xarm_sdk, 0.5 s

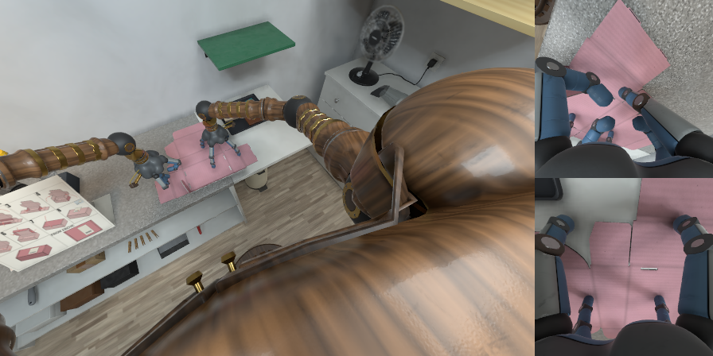R 768 -118 18, 0 0 -100, -71 70 0, 195, tips 0 -110 179, 110 0 179, 1 110 179, -110 -1 179. L 714 182 67, 5 -9 -99, 4 99 -9, 14, tips 0 0 179, 34 0 132, 0 -34 132, -34 0 132. Base. Camera 92 -32 849, 40 -24 -88, -51 -86 0
right.set_servo_cartesian([768.5, -117.6, 17.5, -180.0, -0.1, -134.4])
right.set_gripper_position(850)
right.move_thumb(0.0, -109.9, 178.8)
right.move_index(109.6, 0.0, 178.9)
right.move_middle(0.8, 110.1, 178.7)
right.move_ring(-110.3, -0.5, 178.5)
left.set_servo_cartesian([713.7, 181.7, 67.2, -174.7, 3.0, 177.8])
left.set_gripper_position(63)
left.move_thumb(0.0, -0.2, 178.9)
left.move_index(34.3, -0.2, 132.5)
left.move_middle(0.1, -34.2, 132.2)
left.move_ring(-33.9, 0.0, 132.2)
base.move(0.0, 0.0, 0.0)

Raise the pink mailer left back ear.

right.set_servo_cartesian([767.0, -118.2, 8.0, -178.4, -0.2, -134.6])
right.set_gripper_position(848)
right.move_thumb(0.0, -109.6, 178.9)
right.move_index(108.4, -0.6, 179.8)
right.move_middle(-0.5, 109.4, 178.9)
right.move_ring(-108.6, -0.3, 179.0)
left.set_servo_cartesian([806.5, 193.7, 39.2, -179.8, -0.1, 177.8])
left.set_gripper_position(62)
left.move_thumb(0.0, -0.5, 178.6)
left.move_index(34.4, -0.3, 132.4)
left.move_middle(0.1, -33.9, 131.5)
left.move_ring(-34.1, 0.0, 132.1)
